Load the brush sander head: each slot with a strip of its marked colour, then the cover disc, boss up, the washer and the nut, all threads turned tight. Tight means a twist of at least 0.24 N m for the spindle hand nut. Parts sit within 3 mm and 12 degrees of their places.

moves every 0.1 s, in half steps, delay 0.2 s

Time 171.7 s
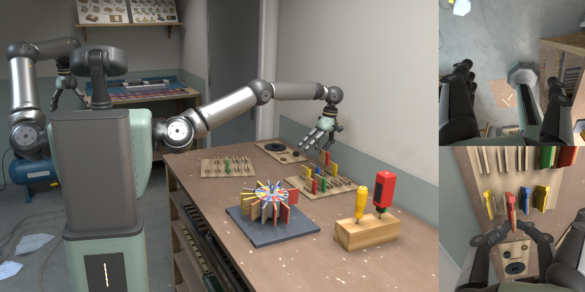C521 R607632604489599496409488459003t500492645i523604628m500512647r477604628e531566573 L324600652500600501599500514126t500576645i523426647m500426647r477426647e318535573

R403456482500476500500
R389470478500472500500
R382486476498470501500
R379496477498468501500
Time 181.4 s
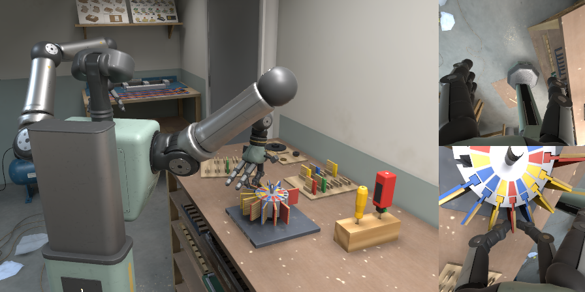C521 R527643533487598486431481431006t500490645i523604628m500514647r477604628e532543470 L369600642500600501599500487126t500576645i523426647m500426647r477426647e342534568

R499472498t500499500m500501500
R508460497502502499500t500495500m500504500
R523452494502506499500t500493500i500499501m500504499r500499501
R556458490502510499500m500502499e485478518
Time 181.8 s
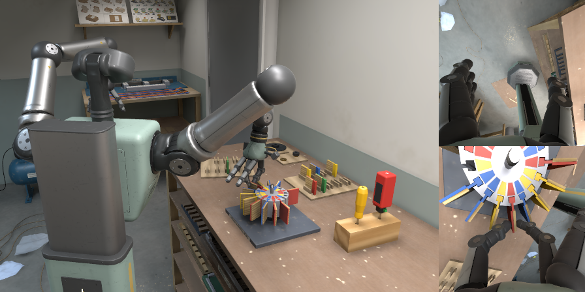C521 R529636533487598486430481431011t500488645i523604628m500516647r477604628e529541468 L369600642500600501599500487126t500576645i523426647m500426647r477426647e342534568

R587468488503514497500m500499499
R609478487504516494500m500498500
R620488485504520494500
R623496484504524492500
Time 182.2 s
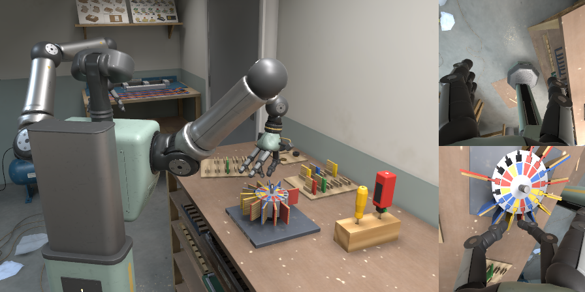C521 R549630531488599490422484439016t500483645i523603629m500516646r477603629e525537467 L369600642500600501599500487126t500576645i523426647m500426647r477426647e342535568

R621500483505524490500
R621500485505524490500
R620500485505526490500
R620500485505526490500
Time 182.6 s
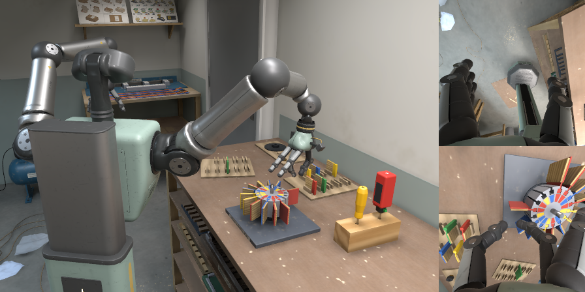C521 R573630528491599495413489452015t500483645i523603629m500516647r477603629e528538472 L369600642500600501599500487126t500576645i523426647m500426647r477426647e342535568

R618500486503526491500
R622500487503526489500
R620502487503524491500
R616502489503522491500
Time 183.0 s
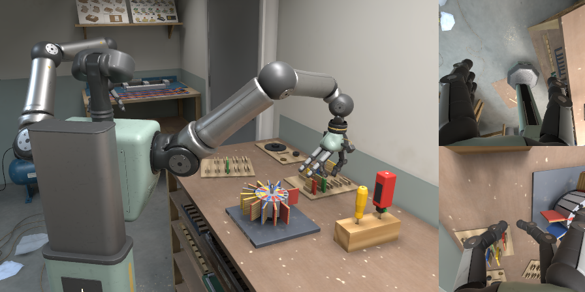C521 R600630526496600499405496470015t500483645i523603629m500516647r477603629e535543483 L369600642500600501599500487126t500576645i523426647m500426647r477426647e342535568

R614502487501520491500e546566624
R600504490502516493500e544580618
R584502493502512493500
R557504494
